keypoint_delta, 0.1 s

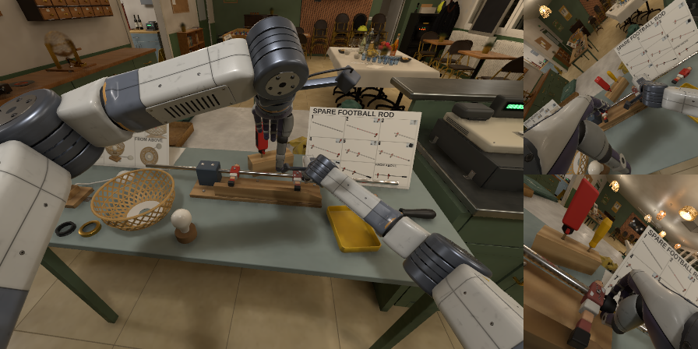R 168 515 649, 4 94 33, 11 -34 94, 13, tips 15 27 124, 16 66 125, 6 44 71, -10 40 63, -21 39 57. L 37 253 411, 0 100 0, -3 0 -100, 96, tips 15 12 123, 21 -106 124, 4 -106 125, -13 -107 122, -28 -104 102. Base. Head 2 38. Camera 596, 0 62 79, 100 0 0

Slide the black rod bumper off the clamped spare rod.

R523500497502496513499504489t501515496i501486496m500500498r500500498l500501498 L500500500 B500500500
